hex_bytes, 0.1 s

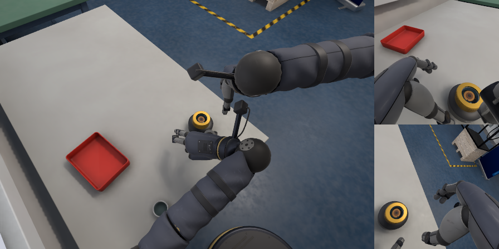R 118 428 342, 0 100 0, 11 0 99, 70, tips 15 4 124, 24 89 126, 6 89 125, -10 40 66, -22 39 60. L 41 535 285, -2 79 61, 100 0 3, 96, tips 15 12 123, 24 -105 124, 6 -106 125, -10 -40 66, -22 -39 59. Camera 1458, 2 86 51, 100 -3 0

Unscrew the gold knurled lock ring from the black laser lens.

89E7FD8AC8057F88BD44C80080080080080080080080080080080080080080080080F84A82A8228CB7D8000800800800800800800800800800800800800800800800
